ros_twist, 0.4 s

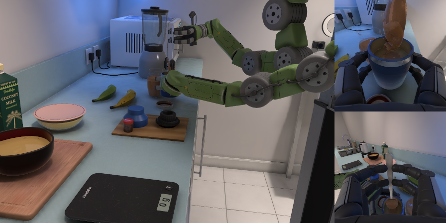R 423 -457 276, 89 44 -12, 44 -90 -3, 7, tips 18 -12 130, 18 11 130, -18 10 131, -18 -10 131. L 422 -457 78, -16 -95 -27, -99 17 0, 76, tips 19 46 146, 18 -46 146, -18 -47 147, -18 48 147. Base. Camera 745 842 437, -22 -91 -34, -97 22 4

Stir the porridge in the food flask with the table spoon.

right_twist: {linear: {x: -0.113, y: -0.055, z: -0.015}, angular: {x: 0.36, y: -0.75, z: 0.00}}
right_gripper: {position: 0.000}
right_thumb: {thumb_x: 0.000, thumb_y: 0.000, thumb_z: 0.000}
right_index: {index_x: 0.000, index_y: 0.000, index_z: 0.000}
right_middle: {middle_x: 0.000, middle_y: 0.000, middle_z: 0.000}
right_ring: {ring_x: 0.000, ring_y: 0.000, ring_z: 0.000}
left_twist: {linear: {x: 0.001, y: 0.000, z: 0.000}, angular: {x: 0.00, y: 0.00, z: 0.00}}
left_gripper: {position: 0.061}
left_thumb: {thumb_x: 0.000, thumb_y: 0.000, thumb_z: 0.000}
left_index: {index_x: 0.000, index_y: 0.000, index_z: 0.000}
left_middle: {middle_x: 0.000, middle_y: 0.000, middle_z: 0.000}
left_ring: {ring_x: 0.000, ring_y: 0.000, ring_z: 0.000}
cmd_vel: {linear: {x: 0.000, y: 0.000}, angular: {z: 0.000}}
